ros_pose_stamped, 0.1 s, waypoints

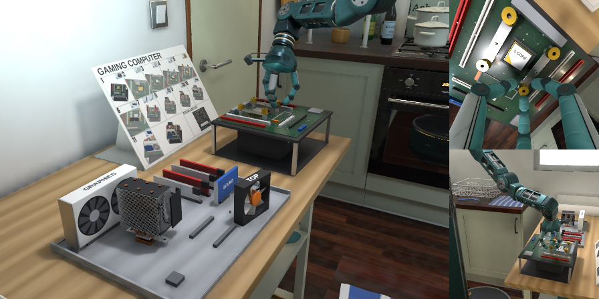R 422 -373 143, 2 -4 -100, -45 -89 2, 31, tips 0 -24 152, 21 12 152, -21 12 153. Base. Camera 583 758 488, -1 -91 -41, -100 1 0
pose: {position: {x: 0.4216, y: -0.3728, z: 0.1429}, orientation: {x: 0.972, y: -0.233, z: 0.016, w: 0.016}}
gripper: {position: 0.0312}
thumb: {thumb_x: 0.0000, thumb_y: -0.0235, thumb_z: 0.1523}
index: {index_x: 0.0206, index_y: 0.0119, index_z: 0.1521}
middle: {middle_x: -0.0211, middle_y: 0.0122, middle_z: 0.1525}
base: {forward: 0.0000, left: 0.0000, turn_left: 0.000}

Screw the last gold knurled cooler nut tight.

pose: {position: {x: 0.4211, y: -0.3717, z: 0.1440}, orientation: {x: 0.975, y: 0.205, z: 0.043, w: 0.072}}
gripper: {position: 0.0318}
thumb: {thumb_x: 0.0000, thumb_y: -0.0232, thumb_z: 0.1521}
index: {index_x: 0.0201, index_y: 0.0120, index_z: 0.1520}
middle: {middle_x: -0.0210, middle_y: 0.0127, middle_z: 0.1526}
base: {forward: -0.0005, left: 0.0000, turn_left: 0.000}
